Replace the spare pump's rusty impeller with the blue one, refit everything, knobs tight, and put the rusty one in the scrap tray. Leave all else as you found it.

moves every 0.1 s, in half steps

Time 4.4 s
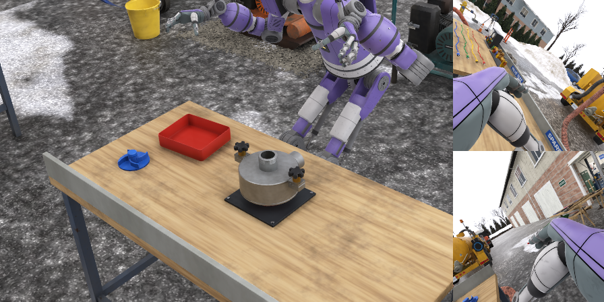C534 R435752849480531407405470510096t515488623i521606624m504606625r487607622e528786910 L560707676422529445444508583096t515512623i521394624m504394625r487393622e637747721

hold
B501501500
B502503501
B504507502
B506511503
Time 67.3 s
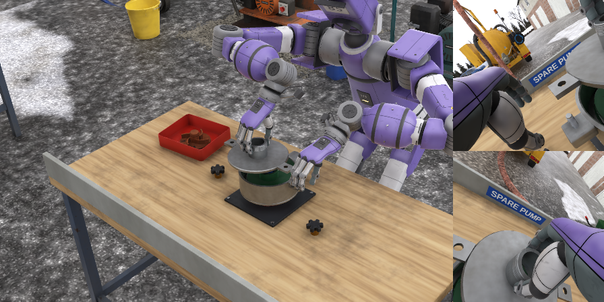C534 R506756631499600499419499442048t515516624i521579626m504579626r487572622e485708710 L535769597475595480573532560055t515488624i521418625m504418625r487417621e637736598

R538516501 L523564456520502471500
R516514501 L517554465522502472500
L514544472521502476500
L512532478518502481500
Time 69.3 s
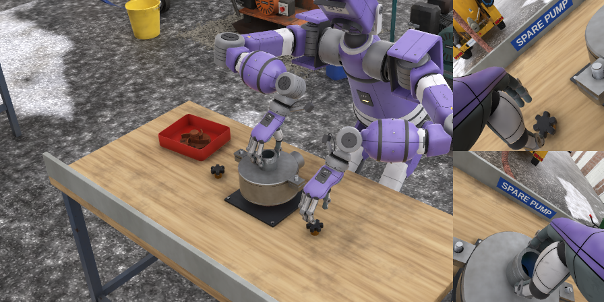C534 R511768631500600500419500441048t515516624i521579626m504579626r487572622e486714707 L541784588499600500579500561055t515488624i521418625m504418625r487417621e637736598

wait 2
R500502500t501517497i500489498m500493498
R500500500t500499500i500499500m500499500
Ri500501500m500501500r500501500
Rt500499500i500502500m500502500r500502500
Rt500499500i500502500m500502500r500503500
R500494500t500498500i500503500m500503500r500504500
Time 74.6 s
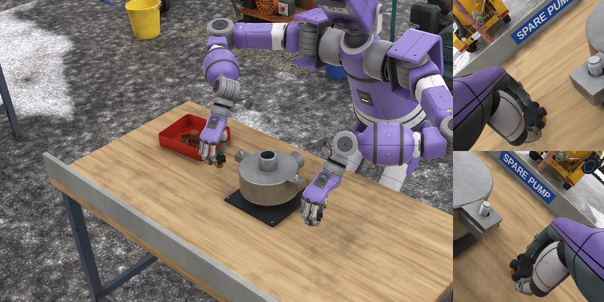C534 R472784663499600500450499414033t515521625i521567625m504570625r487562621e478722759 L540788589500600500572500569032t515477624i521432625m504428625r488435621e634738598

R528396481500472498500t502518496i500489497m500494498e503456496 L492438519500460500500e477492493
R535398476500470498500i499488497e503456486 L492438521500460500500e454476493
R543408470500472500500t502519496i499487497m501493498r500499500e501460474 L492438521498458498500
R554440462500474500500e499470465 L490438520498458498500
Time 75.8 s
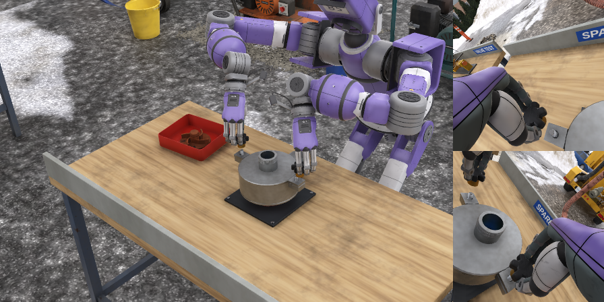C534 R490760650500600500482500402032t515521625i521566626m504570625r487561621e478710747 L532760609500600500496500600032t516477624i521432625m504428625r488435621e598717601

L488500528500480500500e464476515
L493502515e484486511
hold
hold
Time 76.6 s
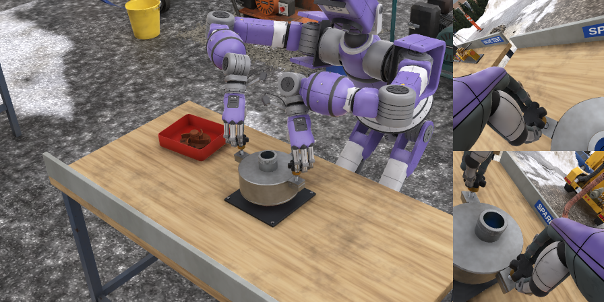C534 R490762650500600500483500402032t515521625i521566626m504570625r487561621e478711747 L531762613500600500487500599032t516477624i521432625m504428625r488435621e594714603

R500520500 L500520500e500490502
R500518500 L500518500e502492500
R500518500 L500516500e500492502
R500512500 L500510500
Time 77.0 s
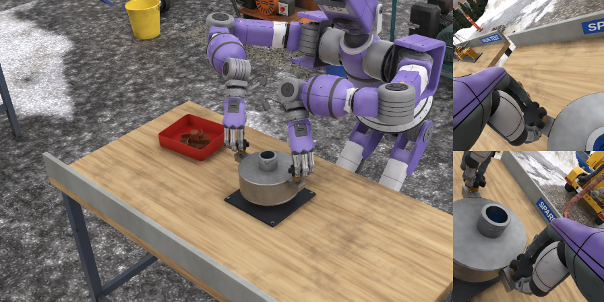C534 R490766650500600500483500402032t515521625i521566626m504570625r487561621e478713747 L531766613500600500487500599032t516477624i521432625m504428625r488435621e594712603

Rt502520496i500487496m500492498r500499500
hold
hold
R500504502502524498500 L500502500500522500500e517482497
R500504502500548498500 L500504498500546500500e538474491
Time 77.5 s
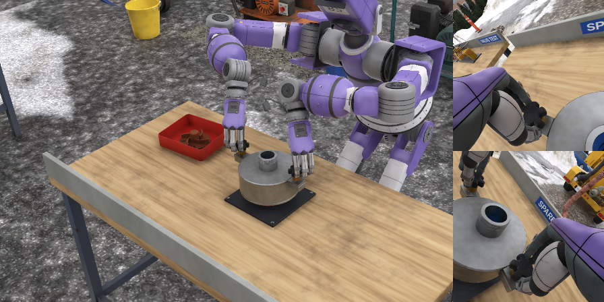C534 R490766650500600500477500403031t515521625i521566626m504570625r487560621e478713747 L531766613500600500492500600032t516477624i521432625m504428625r488435621e595710603

R502504502500558500500 L500504498500558500500
R502504502500560500500 L500504498500558500500
R502504502502560500500 L500504498500560500500
R502504502502556500500 L500502498500556500500
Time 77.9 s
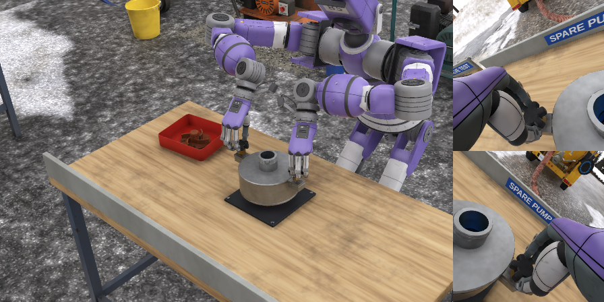C534 R490766650500600500440500420031t514521625i521566626m504570625r487560621e478711741 L531766612500600500532500595032t516477624i521432625m504428625r488435621e605709600

R502498500502536500500 L500496498500538500500
R502492500500516500500 L500492500t499484496i500509498m500507498r500501500
R502490500 L500490500
R502492500500500500500
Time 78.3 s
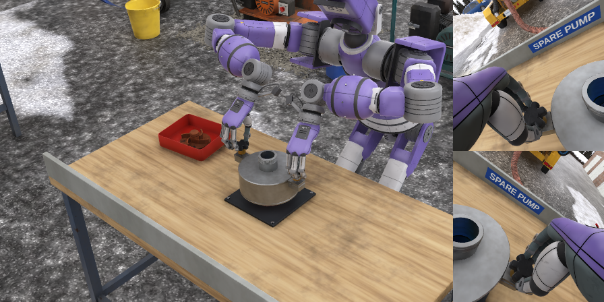C534 R490766650500600500428500431031t514521625i521566626m504570626r487560621e478710737 L531766612500600500548500588032t516477624i521432625m504428625r488436621e610709599

hold
hold
R502496500t503515497i499491498m500494498 L500494498t499488498i500507499m500505499
R500498498t501505499i500497499m500498499 L499496496t500496500i500502500m500502500
R498498498t500499500i500501500m500501500r500501500 L499496496t500501500i500499500m500499500r500499500
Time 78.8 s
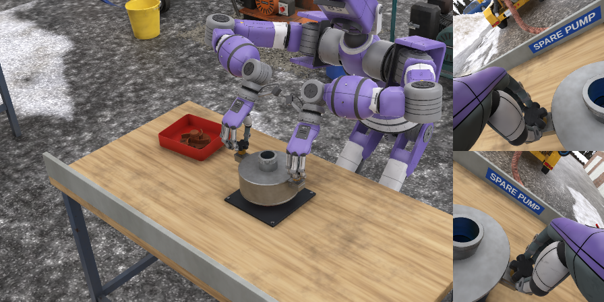C534 R490766650500600500428500431032t514521625i521566626m504570626r487560621e478710737 L531766612500600500547500588033t516479625i521432625m504429625r488436621e610710599

R496498497t500499500i500501500m500501500r500502500 L497496493i500498500m500498500r500498500
R494498497t500499500i500502500m500502500r500503500 L497498493t500500499i500497500m500497500r500497500
R495498495500498500500t500499500i500503500m500503500r500503500 L498500491500502500500t500500499i500497500m500497500r500497500
R505498485500486500500t500497499i500507500m500506500r500507500 L500500488500514500500t500501499i500493500m500494500r500493500
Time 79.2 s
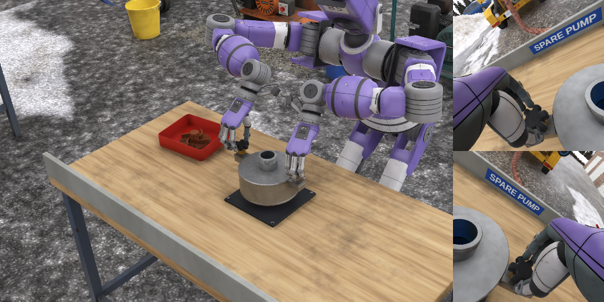C534 R490765650500600500428500430038t514516625i521567626m504571626r487563621e478710737 L530765611499600500547501588040t516483625i521430625m504427625r488434621e610710599

R514500472500474500500t501494499i500513500m500510500r500513500 L504500480500528498500t499505500i500489500m500491500r500488500
R517500454500468498500t502493499i500513500m500510500r500518500 L504500468502536498500t498504500m500493500r500488500
R513500445500470498500t504496499i500509499m500505500r500512500 L500500459502538498500t496502500i500494500r500490500
R488500445500482500500t504501500r500508500e505500466 L478502455502538500500
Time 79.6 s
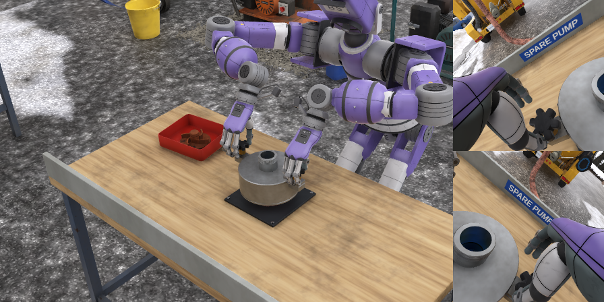C534 R492765642500600500444500417063t513504624i521582626m504582626r487580621e478711733 L530765605500600500566500575060t517493624i521419625m504418625r488420621e618712598

R460500455t504505500e505496474 L455502461500536500500t496496500
R438502484t501506500 L436504485500534500500t497494500
R436502516498500500500t498508500 L431502517500528500500t500492500
R454504550t495507500i500499500 L450502549500516500500t502493500e452496507
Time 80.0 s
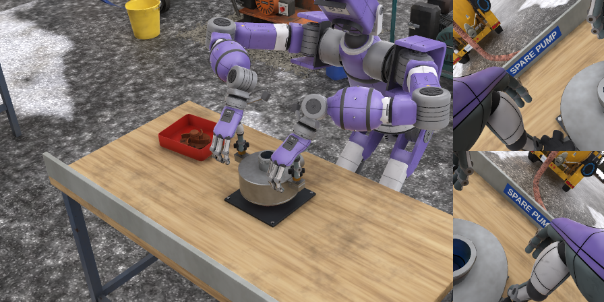C534 R483765637500600500446500416057t522511624i521583625m504582626r487583621e479711732 L519765602501600500581499558058t510491624i521418625m504418625r487418621e613713598

R481504568t493503500 L477502567500506502500t505494500e468492506
R520504563t492498500 L518500563t506498500e504490501
R550504546t495494500 L550502546t506502500
R567504511t499492501 L565502511t504505500
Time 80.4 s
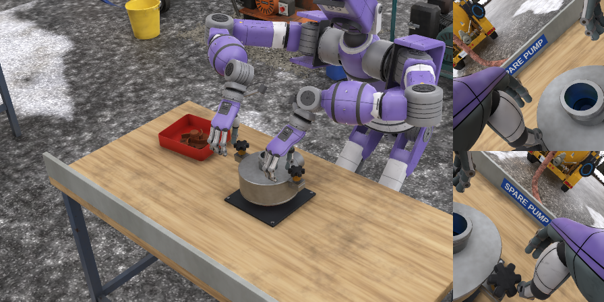C534 R484765648500600499446499416050t509517623i521582625m504582626r487583621e478711743 L520765613499600500583500555047t517480624i521418625m504418625r487418621e611712598

R565504478t503491501 L563504478t500508501
R539504448t506494501 L541504447t496508501
R507504434t508498501 L513504431500500498500t493505500
R470502445t508503501 L475504438t492502500
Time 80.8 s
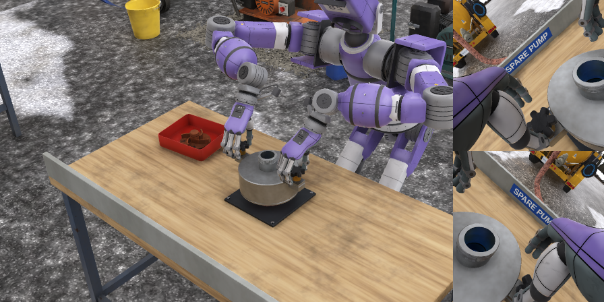C534 R492766642500600500446500416064t511503624i521582625m504582626r487583621e479711732 L528766608500600500583500556059t521492624i521418625m504418625r487418621e621714597

R443502469t505508500 L449502459t493497500e461498503
R434502503t500509500e496504520 L436502496t495494500e440492507
R442504538t497509500 L441500529t500492500e439490509
R472502562t494505500 L469498555t504492500
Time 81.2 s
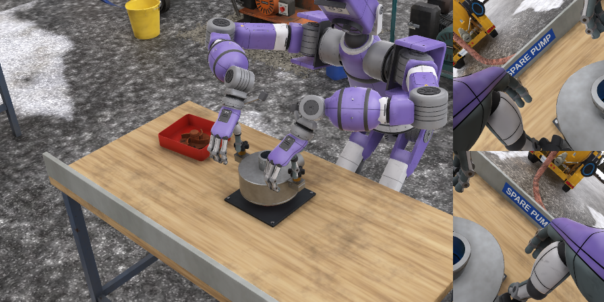C534 R481766638500600499446500416054t522513624i521582625m504582626r487583621e478712734 L518766603501600500583499555058t507491624i521418625m504418625r487418621e612713598

R505504570t492500500 L499500567t507495501
R538504554t494496500 L536500558t508501501
R562504528t497491500 L559502532t507506501
R567504491t502490500 L567504491t504509501
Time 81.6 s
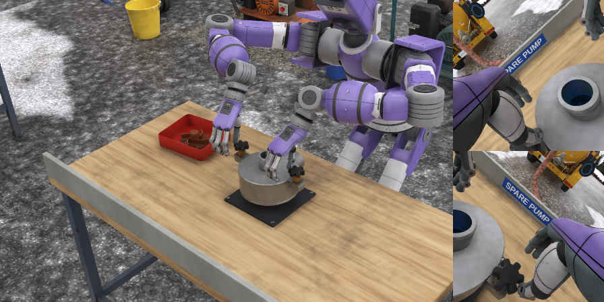C534 R485766649500600499446499416052t509515624i521582625m504582626r487583621e478712742 L521766614500600500583500555048t519481624i521418625m504418625r487418621e613712598

R555502458t505493500 L557504458t499510501e564506494
R520502439t507496501 L526504438t495507500e545502497
R488502437t508501501 L493504433t493503500e513504498
R453502458t505505501 L461502452t492498499e473502501
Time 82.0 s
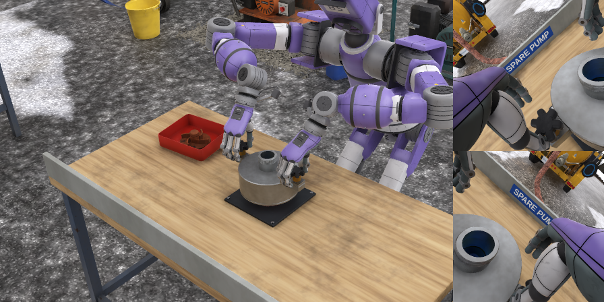C534 R491766639500600500446500416065t516502624i521582625m504582626r487583621e479711731 L528766604500600500583500556063t519496624i521418625m504418625r487418621e621713597

R435502487t501509501 L439502478t494494500e446500504
R440504525t498509500 L440502517t498492500e440496507
R457504553t495507500 L454500548t502491500e447492508
R489502567t493503500 L485498566t505493500
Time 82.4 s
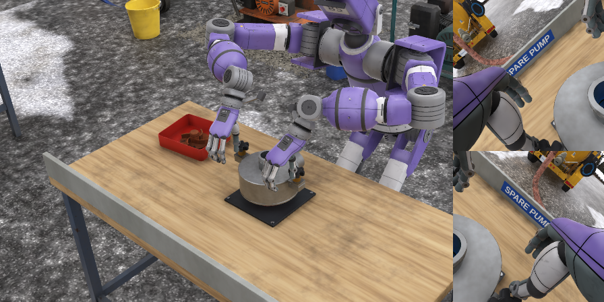C534 R481766640500600499446500416051t521516624i521582625m504582626r487583621e478712736 L517766605500600500583500555055t508488624i521418625m504418625r487418621e610713598

R522504565t492498500 L520500567t508498500
R554504539t495493500 L551502541t507503501
R570504507t499490500e502488488 L567504511t505507501
R563502469t503491500 L562504473t501509501
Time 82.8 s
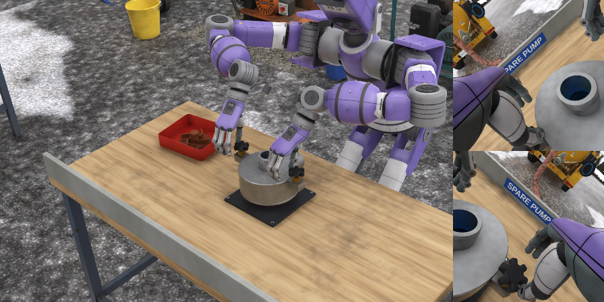C534 R487766648500600499446499416054t508513624i521582625m504582626r487583621e478712741 L523766614500600500583500555049t521482624i521418625m504418625r487417621e614713598

R539502446t506495500 L546504444t495509501e560504495
R500502437t508499501 L507504432t493505500
R468502445t507505501 L473502440t492501500
R442504474t503508501 L447502469t493497500
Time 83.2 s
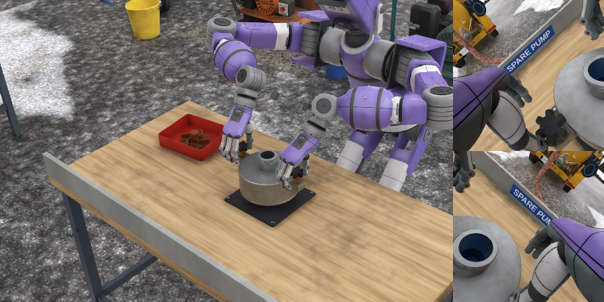C534 R490766637500600500446500416065t518502624i521582625m504582626r487583621e479711730 L526767603500600500583499556063t516496624i521418625m504418625r487418621e620714597

R433502507t499510500 L435500500500498500500t496493500
R449504543t497508500 L451500533500488500500t500492500
R474504562t494504500 L476500552500476502500t505492500e449488510
R508504563t493500500 L510500555500466502500t508497500e474484507
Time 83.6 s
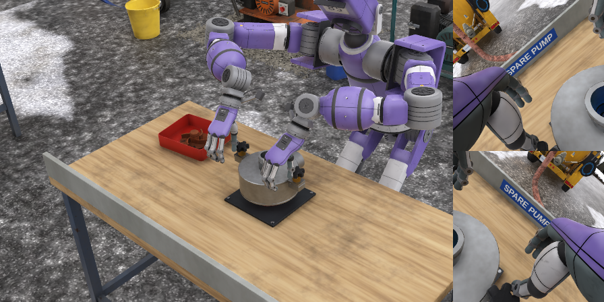C534 R480767641500600499446500416051t520516624i521582625m504582626r487583621e478713738 L517767604501600501580499560054t507487624i521418625m504418625r487417621e609713598

R532504553t494495500 L538502546500462500500t508502501e491484504
R545502529t498492500 L553502522500462500500t506506501
R547502509t501490500 L556502503500462500500t502508501
R538502495t503492500 L547504489500462498500t498508500
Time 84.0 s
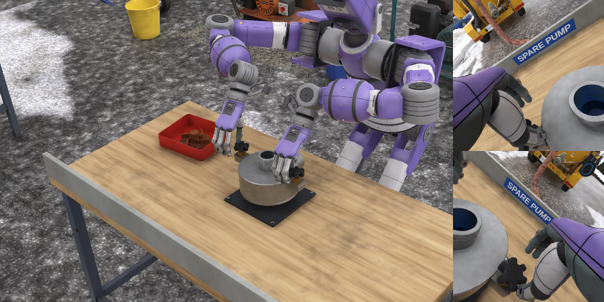C534 R486767649500600499446499416054t510513624i521582625m504582626r487583621e478713742 L524767612499600501560500580052t521485624i521418625m504418625r487417621e609711599

R528502493t505494500 L537502487498462498500t495507500
R524500505 L531500500498464498500t494504500
R521498516t507498501 L528496514498464500500t493503500
R511494518500496500500t508499501 L515494515500464500500t491502500
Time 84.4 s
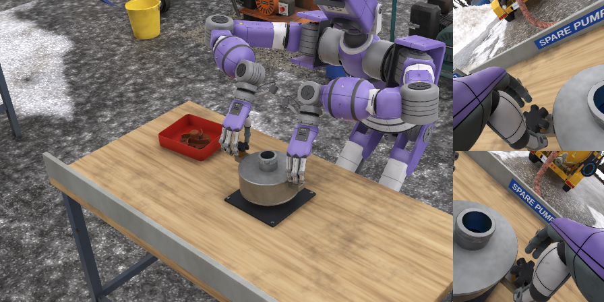C534 R491767649500600499446500416060t514507624i521582625m504582626r487583621e478712741 L531767611500600500537500593058t517491625i521418625m504418625r487417621e607710599

R495494513500492500500t502503500 L498494510500466500500t497499500e463486511
R491496506t499504500 L491498504500478498500t500497500e469488510
Lt502497500e489494504
hold
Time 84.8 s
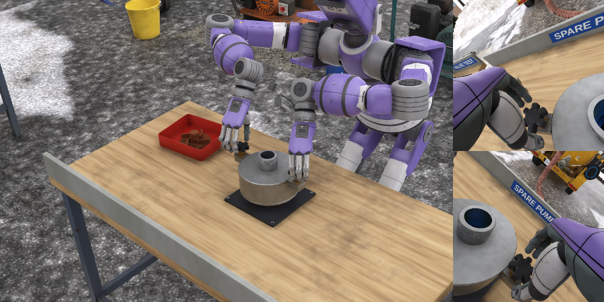C534 R490766651500600499449500414057t516510624i521582625m504582626r487583621e478713744 L531766612500600500521500598057t514490624i521418625m504418625r487417621e602709601

R500500500t499501500
R498500500500498500500 L500500502500498500500t500498500i500503500m500503500r500503500
R498502500500496500500 L500506502500490500500t500495500i500505500m500505500r500505500
R500502500500492500500t500503500i500497500m500497500r500497500 L500510502500482500500i500505500m500505500r500505500
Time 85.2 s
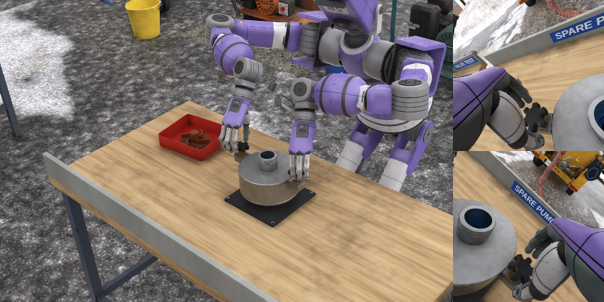C534 R490766651500600499451500413056t515511624i521582625m504582626r487583621e478713744 L531766613500600500519500598052t515487624i521420625m504420625r488420621e602709601

R502508502502484500500t500505500i500495500m500495500r500495500 L500508502500484500500t500495500i500505500m500505500r500505500
R500510502502478500500t500505500i500495500m500495500e500502510 Lt500496500i500505500m500505500r500505500
R500510500500484500500t500505500i500495500m500494500r500495500e501498506 L500500500t500496500i500505500m500505500r500505500
Rt500504500i500495500m500494500r500495500e502496502 Lt500496500i500505500m500505500r500505500
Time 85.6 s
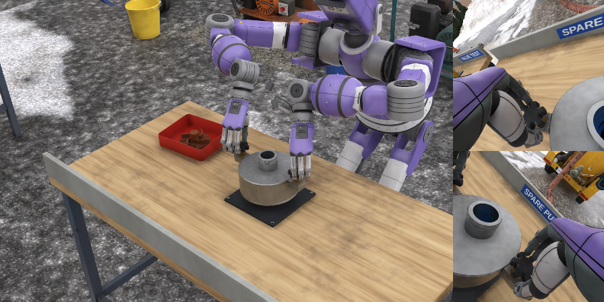C534 R490767651500600500461500408045t515516624i521577625m504576626r487578621e478713746 L531767613500600500512500599041t515482625i521426626m504425626r488426621e599709602

Rt500504500i500495500m500494500r500495500 Lt500496500i500505500m500500499r500505500
Rt500504500i500496500m500494500r500495500 Lt500496500i500506500m500499500r500505500
Rt500504500i500496500m500500499r500495500 Lt499500500i500506500r500505500
Rt500504500i500495500m500500499r500495500 L500500500500506500500t500494499i499505499m500503500r500503500
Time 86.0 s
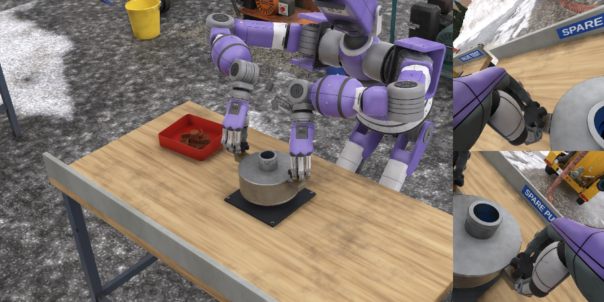C534 R490767651500600500461500408037t516520624i521572625m504573626r487571621e478713746 L531767613500600500512500599037t515479625i521429626m504425625r488432621e600710601

Rt499499500r500495500 L500500500500536500500t501482496i499511497m500506499
R502500502500506500500t500511498i499495499m500494499 L500500500500568500500t502471491i499516494m501509497e565502482
R502500502502536500500t501523494i499488497m500490498 L500500498502586500500t502469489i500519494m501509497
R502500502502568500500t502529491i499484495m500488497 L500500498502588502500t501472491m501510497e584508486
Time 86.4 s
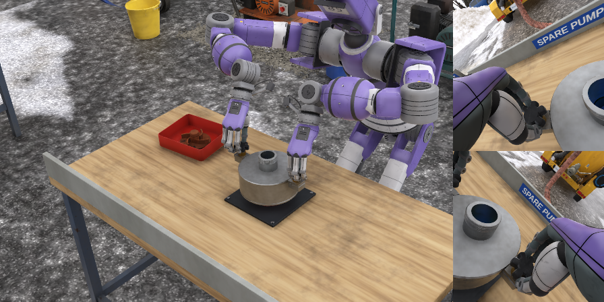C534 R491767651500600500453500412033t515524624i521570625m504573626r487567621e478712744 L531767612501600500548499588031t518475624i520431625m504428625r488434621e610711599

R502500502502588500500t503529490i499482494m501487496 L498500500500592502500t499471490i500521494m500511497r500502500
R502500502500592500500t504527491 L496500499500588502500
R502500502500592500500t505529490i499482494m501484495r500497500 L496500501500578500500t496470489i500522493m501511497r500502500
R502500502500590502500t505529490i499482495 L498500502500568500500r500502500e539508499
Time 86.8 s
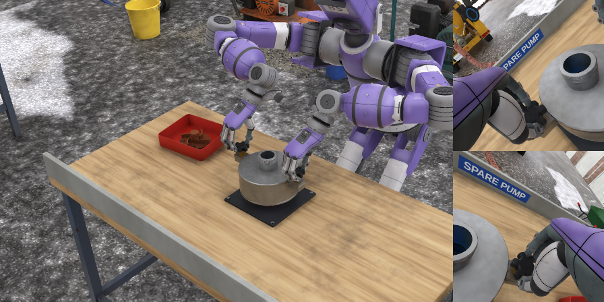C534 R491768651501600500414501450030t514525624i522569625m504573626r487566621e479709729 L531767612500600500586500550030t520475624i520431625m503429625r488435621e624714597

R502500502502578502500 L497500504500558502500t494469489
R501500504502568500500t508530490i498482495e523488435 L497498504500548502500
R501500504500558500500t511530490m500482495r500499500e524472452 L497498506500530500500t490469488i501522493
R501500504500548500500e526460460 Lt488469488
